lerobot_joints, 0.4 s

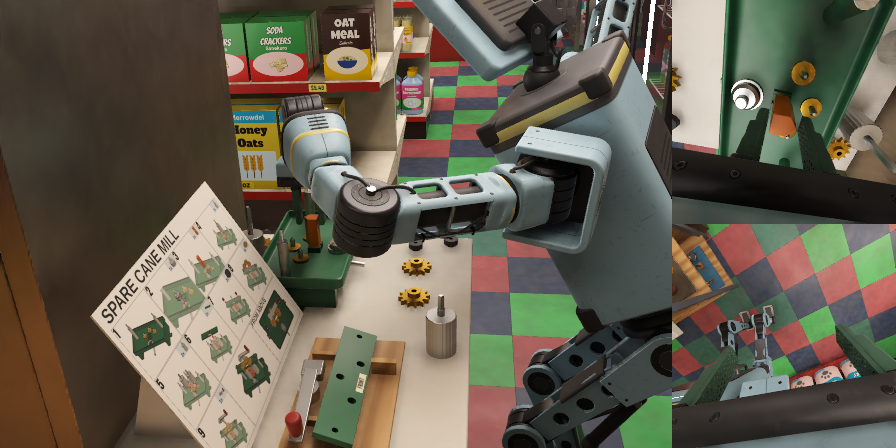R joints 42 130 26 120 -35 97 -140, 293 -318 298, 0 0 -100, 0 -100 0, 110. L joints 126 53 -78 103 -84 105 -24, 505 291 120, 1 1 -100, 97 26 1, 34. Torso joints 366. Base. Camera -130 1450 741, 40 -80 -44, -91 -42 -7
{"right_j1.pos": 42.3, "right_j2.pos": 130.3, "right_j3.pos": 26.3, "right_j4.pos": 120.4, "right_j5.pos": -35.3, "right_j6.pos": 97.5, "right_j7.pos": -140.3, "right_grip.pos": 100, "left_j1.pos": 125.9, "left_j2.pos": 52.9, "left_j3.pos": -78.5, "left_j4.pos": 102.6, "left_j5.pos": -83.6, "left_j6.pos": 105.3, "left_j7.pos": -24.0, "left_grip.pos": 31, "t1.pos": 365.6, "forward.pos": 0.0, "left.pos": 0.0, "turn_left.pos": 0.0}

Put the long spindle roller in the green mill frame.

{"right_j1.pos": 42.3, "right_j2.pos": 130.3, "right_j3.pos": 26.3, "right_j4.pos": 120.4, "right_j5.pos": -35.3, "right_j6.pos": 97.5, "right_j7.pos": -140.3, "right_grip.pos": 100, "left_j1.pos": 132.6, "left_j2.pos": 50.0, "left_j3.pos": -84.1, "left_j4.pos": 95.4, "left_j5.pos": -81.1, "left_j6.pos": 104.6, "left_j7.pos": -39.7, "left_grip.pos": 31, "t1.pos": 365.6, "forward.pos": 0.0, "left.pos": 0.1, "turn_left.pos": 0.0}
